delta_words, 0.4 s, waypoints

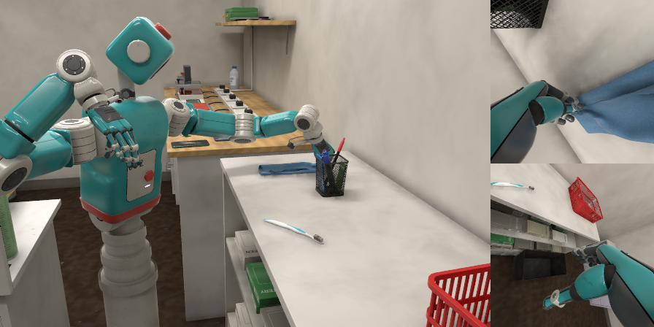R -215 215 680, 0 100 0, 83 0 -56, 63, tips 10 -8 81, 14 69 82, 3 70 83, -8 70 80, -19 69 68. L 223 387 1153, 8 75 66, -64 -47 61, 0, tips 7 -33 81, 13 -32 82, 1 -34 84, -9 -28 80, -17 -30 72. Camera 409, 0 32 95, 100 0 0

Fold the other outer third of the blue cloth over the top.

R right 0 L near 2 tipaway 0t505485494i500509496m502507496r500499500l500499500
